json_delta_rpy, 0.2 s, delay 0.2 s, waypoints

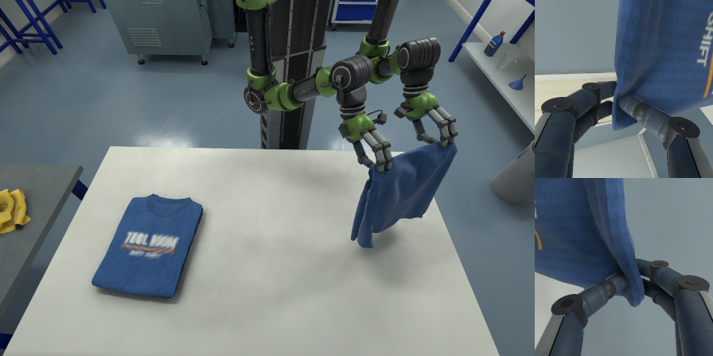R 530 -102 1181, 93 0 -37, 37 0 93, 3, tips 0 -3 143, 12 16 147, -12 18 146. L 530 102 1180, 93 0 -37, -37 0 -93, 1, tips 0 4 142, 12 -13 147, -12 -16 146. Base. Camera 768 -508 1677, -53 24 -81, 41 91 0

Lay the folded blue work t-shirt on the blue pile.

{"right": {"position": {"x": -2.3, "y": -1.1, "z": 0.6}, "rotation": {"roll": 0.1, "pitch": -0.1, "yaw": 0.3}, "grip": 0.00, "thumb": {"thumb_x": 0.0, "thumb_y": 14.9, "thumb_z": -8.0}, "index": {"index_x": 0.0, "index_y": -16.1, "index_z": -6.0}, "middle": {"middle_x": 0.0, "middle_y": -13.3, "middle_z": -4.7}}, "left": {"position": {"x": -2.3, "y": -1.1, "z": 1.1}, "rotation": {"roll": 0.1, "pitch": -0.1, "yaw": 0.7}, "grip": 0.00, "thumb": {"thumb_x": 0.0, "thumb_y": -10.5, "thumb_z": -4.9}, "index": {"index_x": 0.0, "index_y": 15.0, "index_z": -6.2}, "middle": {"middle_x": 0.0, "middle_y": 10.5, "middle_z": -4.0}}, "base": {"forward": -22.0, "left": -3.3, "turn_left": -5.4}}
